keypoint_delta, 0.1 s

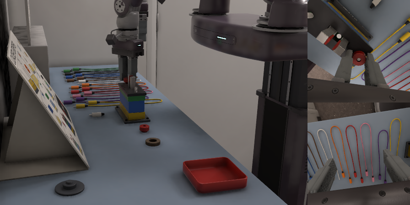R -56 205 1492, 0 100 0, 33 0 -94, 94. L -78 304 1255, 0 100 0, -76 0 65, 27. Base. Camera 1264, 0 29 96, 100 -1 0

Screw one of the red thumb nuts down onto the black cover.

L500500501519500507480500490 B500500500
